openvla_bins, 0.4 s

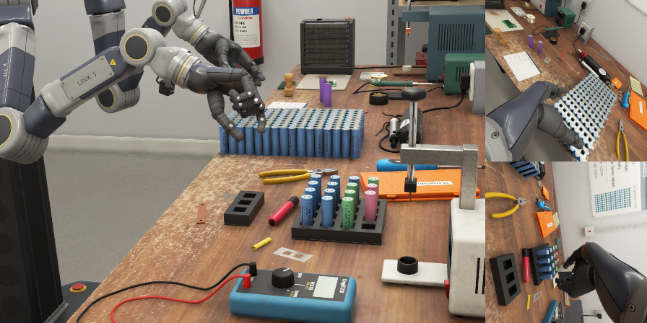R 11 -54 1215, 39 86 -31, 91 -34 23, 14, tips 15 27 124, 15 67 126, 6 44 74, -10 40 66, -22 39 60. L 0 -204 1664, 41 77 -49, -70 -8 -71, 96, tips 15 12 123, 21 -106 124, 4 -106 125, -13 -107 122, -28 -104 102. Camera 495, -4 -95 -32

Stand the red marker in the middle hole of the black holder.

136 136 108 197 153 142 41 128 128 128 128 128 128 128 128 128 128 128 128 128 128 128 128 128 128 128 128 128 255 128 128 128 128 128 128 128 128 128 128 128 128 128 128 128
